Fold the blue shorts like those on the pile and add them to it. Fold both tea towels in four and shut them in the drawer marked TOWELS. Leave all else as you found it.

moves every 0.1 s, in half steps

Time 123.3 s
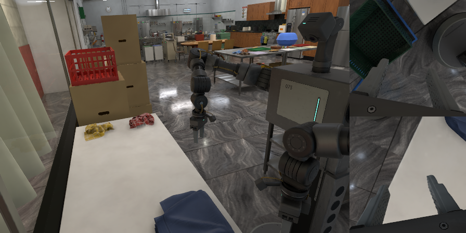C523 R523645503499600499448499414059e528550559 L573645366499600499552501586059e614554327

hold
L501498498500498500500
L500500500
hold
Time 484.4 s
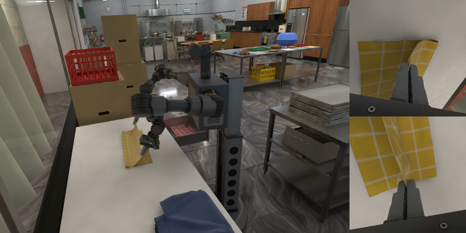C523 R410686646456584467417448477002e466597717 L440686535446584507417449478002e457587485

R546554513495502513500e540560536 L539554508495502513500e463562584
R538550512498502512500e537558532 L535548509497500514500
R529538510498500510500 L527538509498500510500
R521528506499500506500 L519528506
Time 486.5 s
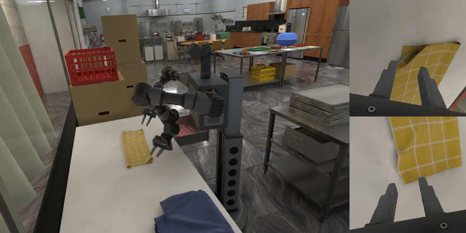C523 R427689652457584467417449478034e479604727 L457689540446584506417449478034e452585525

R513440486509500467504 L507440516510502467504e530416325
R512436490508500469500 L504434521510502469500e537438344
R510440492507500473500 L502438519509502473500e541448388
R505452493506500479500 L499450516508502479500e536456432
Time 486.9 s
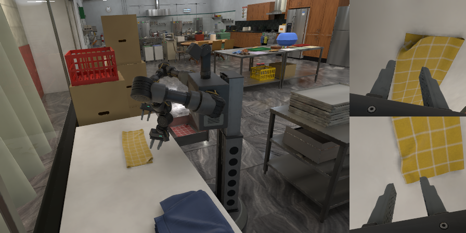C523 R430678649474592471409467476038e473592721 L458678543464592511409467476038e458570498

R503464495505500485500 L498464512505500485500e525468456
R501480496 L498478508
R500492498501500496503 L499490504501500496503
hold
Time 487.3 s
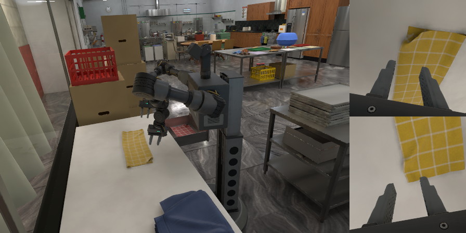C523 R430673648480594473407474476038e470588719 L458673544470594514407474475038e461566492

L500500500
hold
hold
hold
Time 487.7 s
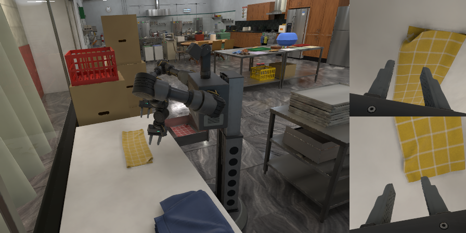C523 R430673648481594473407474476041e470588719 L458673544470595514407474475041e461566492

hold
B500500499
B500500491
B500500475
R502500502 L500500502 B500500456
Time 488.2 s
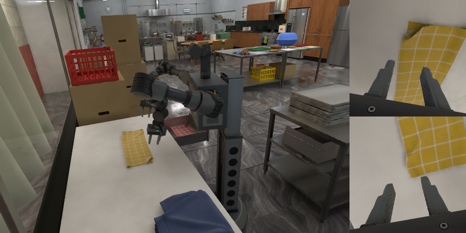C523 R433673653480595474406474479041e474588721 L456673548471595515406474479041e459566494

B500500442
R503500506 B500500433
B500500429
L500500500 B500500431
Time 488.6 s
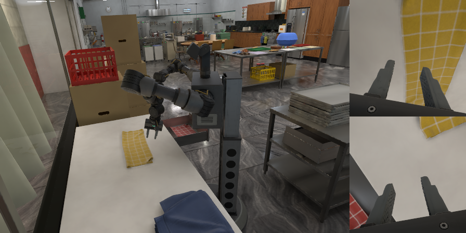C523 R449673676475594478403474498041e500588733 L451673568474595520403474498041e444566513

B500500439
B500500453
B500500468
R497500496 L499500496 B500500485
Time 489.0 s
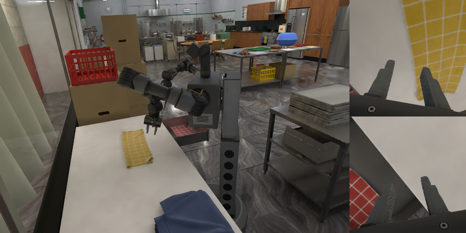C523 R461673689473594482404474510041e522588740 L450673582477595523404474510041e435566530

hold
hold
R498498498
hold
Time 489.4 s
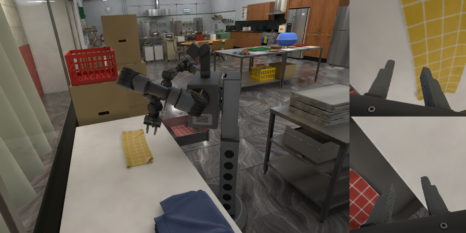C523 R460673688473594482404474510041e523588740 L450673581477595523404474510041e435566531

hold
hold
hold
R483500472500512498500 L471500497498514498500
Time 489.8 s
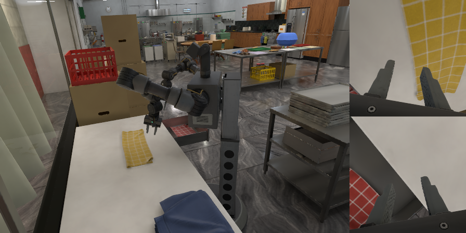C523 R460673688473594482404474510041e523588740 L450673581477595523404474510041e435566530

R467500449499524494504 L445500497495528495505
R456500428499530492500 L424502494495536493500
R455498422497530492503 L426504492495536493508
R459500424497530492500e409480440 L432502495495536495500
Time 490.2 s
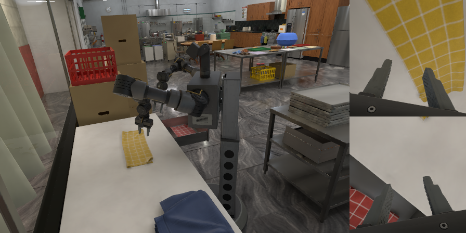C523 R452673674474596486407479529047e507585732 L436674580487596524408480533049e433571516

R463500425497532492503e410478434 L437498500493538495500
R467500424497530492500 L443498501493538495500
R467500420497530492500 L443500499495536495505e500500502
R468500418499530492500 L445502499495536495500e498500511
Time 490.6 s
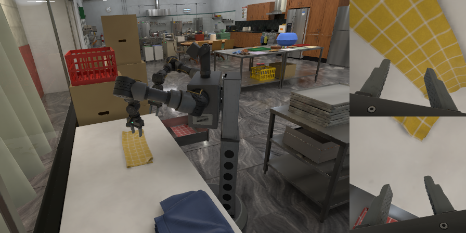C523 R446673660477597489414485548050e490582718 L424673580497598522418485555054e433573512

R468500418499532492504 L449500500495536495503e494510515
R470498416497532494500 L456500503493536495500
R472500415497532494503 L460502505493534497500
R473502411497532492500 L461502506493530497500e493512530
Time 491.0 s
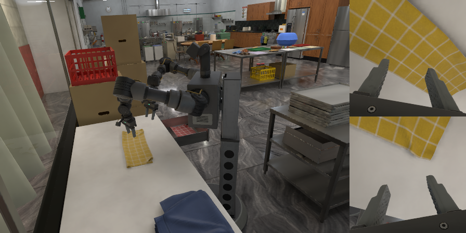C523 R440673643479598493425489566057e477581702 L416674581504598517433490574057e432574516

R475504409497532492500 L463504506495526497503e492518526
R478506404497532492500 L464506506497526496500e493520530
R480506404499532492504 L466508506495526497500e496510537
R484508401499532492500 L468508505495526497500e494516539
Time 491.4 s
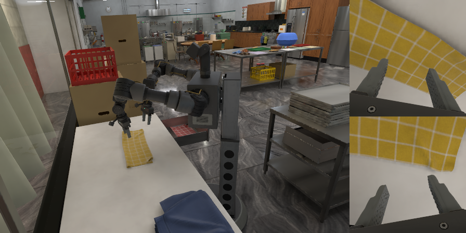C523 R435674625484599495441494581061e467582683 L409675582510599513447494585060e431577523

R485510399497532492500 L471508507495524497504e494518539
R487512397497532492500 L475510508495524497500e495520541
R487512397497532492504 L477510508495524497500
R491510406497528494500 L481510507495524497500
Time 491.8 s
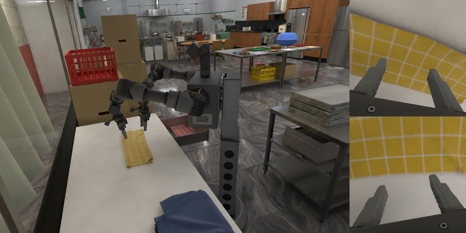C523 R433676605488599497460498592065e461586663 L404677583515599508462498592064e430580531

R495510420497524496500 L485508507495520497500
R497508442499518496500 L491506506498514498500e498518527
R497506458500512498500 L495504505498510498503e498516514
R498502476500506498500
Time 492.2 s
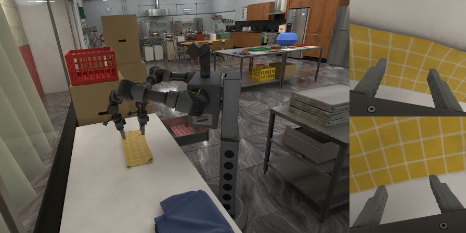C523 R432678594490599497470500596065e460589650 L402678584517598505471500596065e430583537

R500500490 L498500500
hold
hold
hold
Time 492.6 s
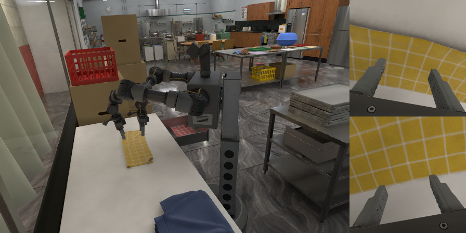C523 R432678593490599497471500596065e460589648 L402678584517598505471500596067e430583538

hold
hold
R500536502e498516500 L500536502
R501570506 L501570504
R501586506 L503588504500498500500e489572506
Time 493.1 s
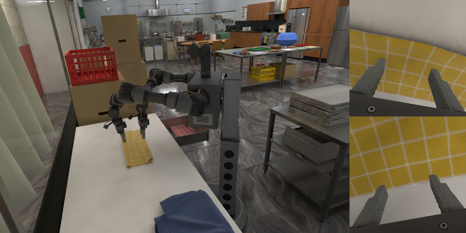C523 R432686594490600497471500596065e460593648 L402686584517598505471500596067e429588539

R497574505 L499574504e493568505
R498562502 L500560502e494554503
R502548500 L502548500e497538505
R502536500 L502536500e499528504
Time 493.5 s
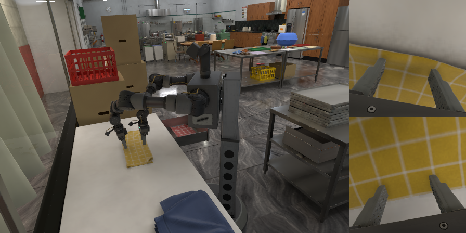C523 R432698594490600497471500596065e459602647 L402698585517598505470500595067e428599540

R502526500 L502526500e501518504
R500516500 L500516500
R500510502 L500508500500500500497
L500502502500500500509
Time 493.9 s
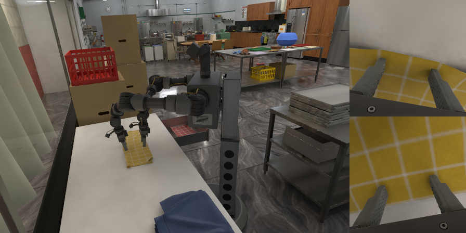C523 R432701594490599497470500596065e459604647 L402701585517598505470500595066e428601540

R500502500500500500493 L500502500500500500490
hold
L500502500
hold
hold
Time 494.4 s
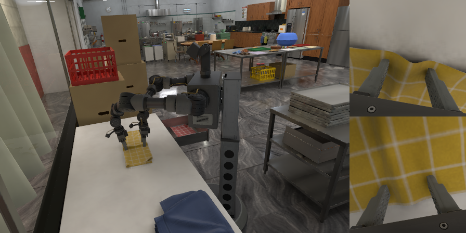C523 R432701594490599497470500596058e459605647 L402701585516599505470500595057e428601540

hold
hold
hold
hold
hold
hold
hold
hold
hold
hold
hold
hold
hold
hold
hold
hold
hold
hold
hold
hold
hold
hold
hold
hold
hold
hold
hold
hold
hold
hold
hold
hold
hold
hold
hold
hold
hold
hold
hold
hold
hold
hold
hold
hold
hold
R500502502500500500492 L500502500500500500493
hold
hold
R500502500
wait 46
R500502500500500500491 L500502500500500500492
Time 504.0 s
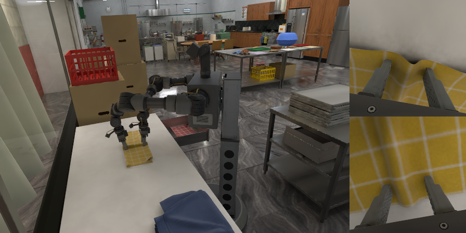C523 R432701594490599497470500596051e459605647 L402701585516599505470500595050e428601540

hold
hold
hold
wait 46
R500502500500500500492 L500502500500500500492
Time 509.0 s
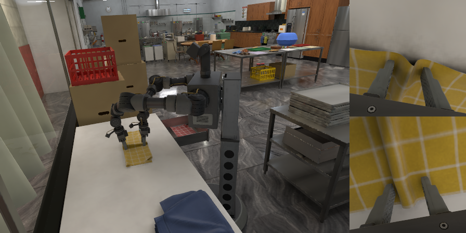C523 R432701594490599497470500595042e459605647 L402701585516599505470500595042e428601540

hold
hold
hold
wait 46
R500502500500500500492 L500502500500500500491
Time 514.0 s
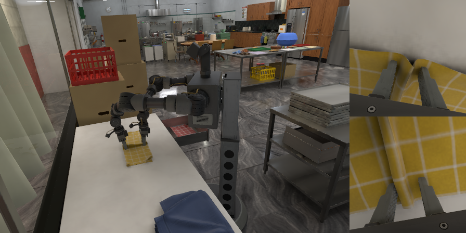C523 R432701594490599497470500595034e459605647 L402701585516599505470500595034e428601540

hold
hold
hold
hold
hold
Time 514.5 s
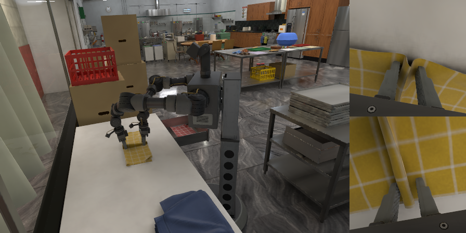C523 R432701594490599497470500595026e459605647 L402701585516599505470500595025e428601540

R500502502500500500492 L498502500500500500492
hold
hold
L500502500
R500502500500500500491 L500502500500500500491
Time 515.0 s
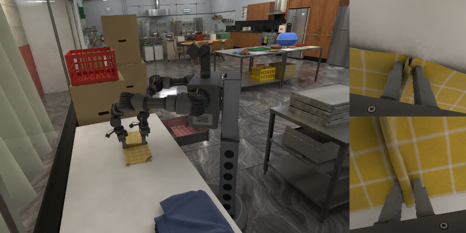C523 R432701594490599497470500595018e459605647 L402701585516599505470500595018e428601540

R500502500500500500491 L500502500500500500491
R500502500500500500494 L500502500500500500495
R500502500500500500494
R500502500500500500495
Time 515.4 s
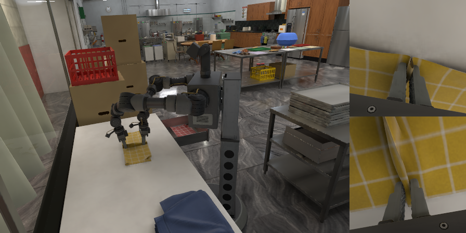C523 R432701594490599497470500595010e459605647 L402701585516599505470500595005e428601540

R500504502500500500495
R500504502500500500495
hold
hold
hold
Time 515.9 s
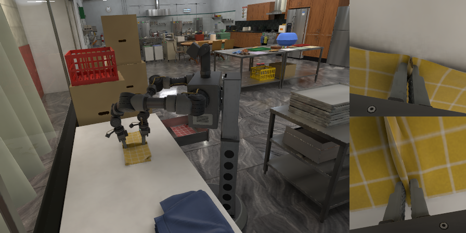C523 R432701594490599497470500595010e459605647 L402701585516599505470500595005e428601540

R500492500 L500492500
R500482502 L500482500
R500474500 L498472500
R500472500 L500470500
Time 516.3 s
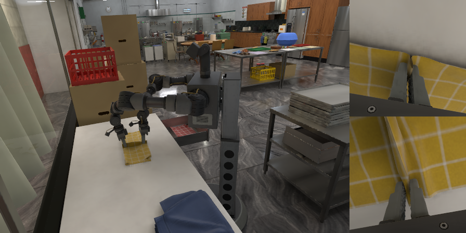C523 R432697594490599497470500595009e459603648 L402697585516599505470500595005e428599539

R500474500 L500474500
R500478500 L500480500
R500484500 L500484500
R500490500 L500488500
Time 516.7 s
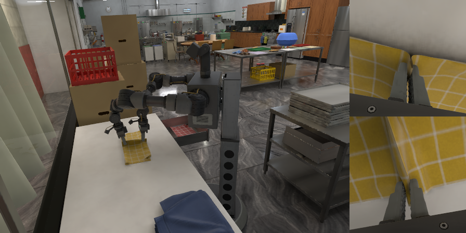C523 R432693594490599497470500595009e459600648 L402693585516599505470500595005e428596539

R500494502
hold
hold
hold
R502474502502498500500 L500474502502498500500
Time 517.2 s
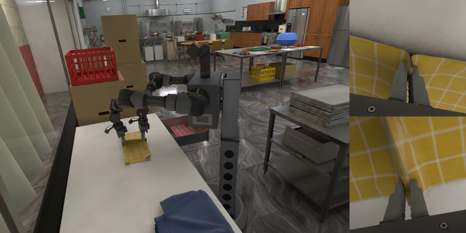C523 R432693594490599497470500595009e459599648 L402693585516599505470500595005e428596539

R503448504504498501500 L503448504504498501500
R501430508507496503500e506442499 L503428506507496503500
R504430512506496501500e508440497 L505430505505496503500
R504430512506496501500 L503430508505496503500
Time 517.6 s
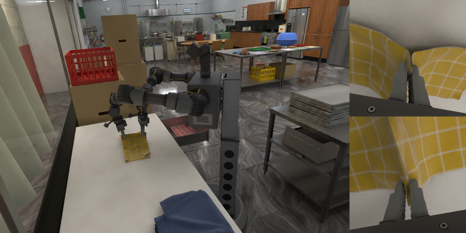C523 R432680596489599500468496594009e460590648 L402680586514599509467496594005e428588534

R502430514506498501500 L504432510505498503500
R503430516506496501500e513442504 L504430512507496503500
R503428518506496501500e518428501 L506428511507496503500
R505428517509494503500e522426498 L506426513507494503500
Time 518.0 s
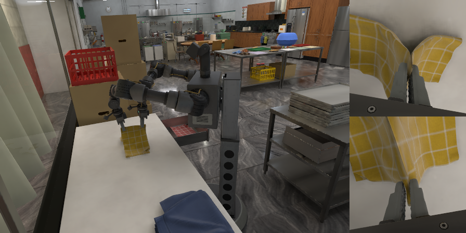C523 R433666599488599504465492593009e463578649 L403666588512598513465491593005e430580530

R503428520509494505500e524430498 L506426513509494505500
R504426522511492504500e526432498 L505424515509490505500
R502426526511490504500e534424496 L505426517511490506500
R503424530513488504500e536424498 L507424519511490506500
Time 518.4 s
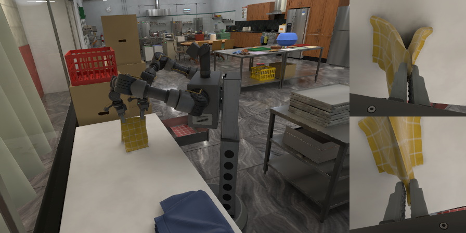C523 R433652603484598510460484590009e468564649 L404652591507598520460484590005e432572526

R503424532511490504500e535434504 L509426519511490506500
R503432530511492504500e531446505 L509432519509492505500
R502444526509494503500e533448503 L507444517507492503500
R501458520507494503500e530456497 L504456513507494503500
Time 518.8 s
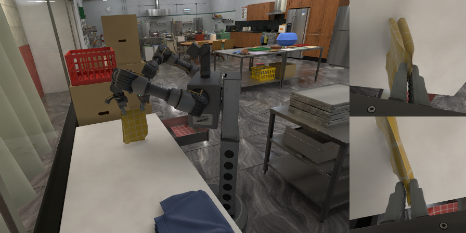C523 R434639609481597515456478587009e474552649 L406639595502597526456478587005e435566522

R500470514504496501500e524464498 L502470510
R501482508 L501482506504498501500
hold
hold
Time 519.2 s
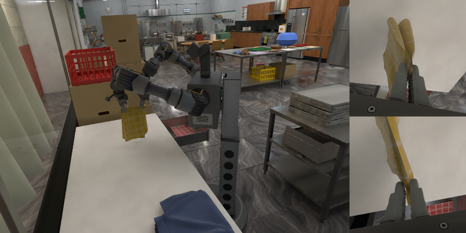C523 R434636610480597516455476586009e478548649 L406636596501596528455475586005e436564521

L500502500
hold
hold
hold
